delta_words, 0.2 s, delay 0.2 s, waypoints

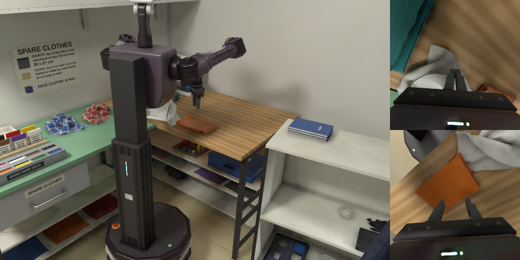R 23 730 1862, 0 100 0, -35 0 94, 51. L -136 770 2072, 9 100 -5, 97 -10 -20, 4. Base. Camera 1661, 1 43 90, 100 -2 0

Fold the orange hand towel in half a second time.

R right 0 tipaway 0 L left 2 up 8 near 1 ccw 2 tipleft 1 close 2 B500500500
